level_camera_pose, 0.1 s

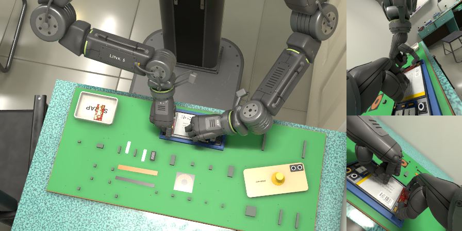R -48 1431 480, 15 99 2, -16 5 -99, 18, tips 14 18 90, 14 61 91, 5 36 62, -8 34 55, -18 32 50. L 10 1425 463, -38 92 6, 92 38 10, 0, tips 17 -37 67, 15 -41 105, 5 -36 63, -8 -34 55, -19 -33 50. Base. Camera 1462, -3 94 33, 100 3 0
R488858370515599502484505401018t500500500i500500500m500500500r500500500l500500500 L502856366462592506592538510000t500500500i500500500m500500500r500500500l500500500 B500500500

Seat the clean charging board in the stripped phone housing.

R489860370515599502484505401018i500499500r500500499 L502857366462592506592537510000l500500501
